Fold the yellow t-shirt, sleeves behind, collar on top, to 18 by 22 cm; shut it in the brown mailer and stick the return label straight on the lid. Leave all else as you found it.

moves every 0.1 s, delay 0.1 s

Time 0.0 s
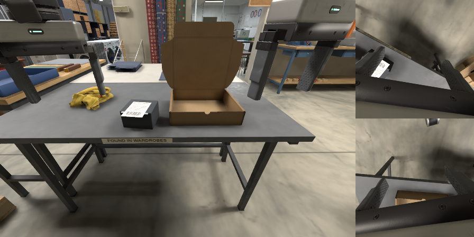C532 R546524309500600500406500466110e601483266 L444529318500600500406500466110e411487255 E480532

hold
E509501
E532505
E565510
E598514
E623518
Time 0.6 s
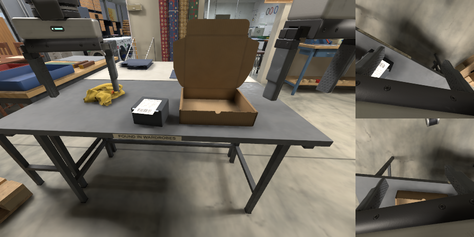C533 R554523304500600500403500477110e605482254 L454529324500600500403500477110e414486265 E487533

E635519
E633519
E616517
E585512
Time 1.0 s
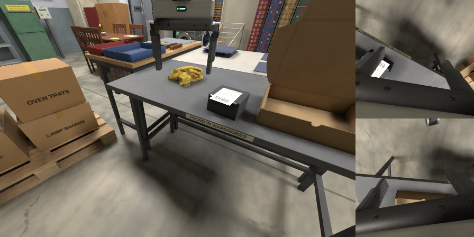C537 R586521265500600500405500530110e604480197 L510527334500600500405500530110e446484304 E518537

E549507
hold
hold
hold
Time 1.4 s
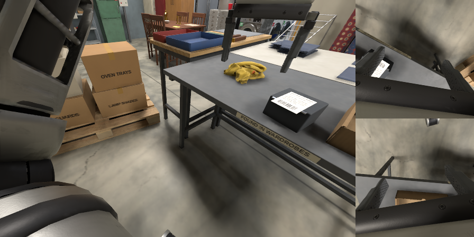C540 R593521239500600500418500557110e590479169 L540526327500600500417500556110e470484317 E534540

hold
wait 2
E496502
E477512
E446528
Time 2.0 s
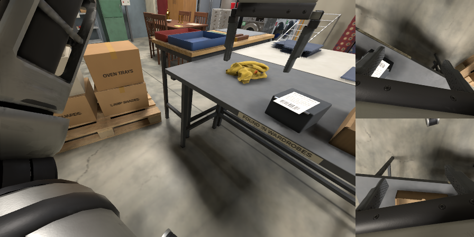C540 R593520240500600500417500556110e590479169 L540526327500600500417500556110e470483317 E534540

E414545
E394555
E393555
E412545
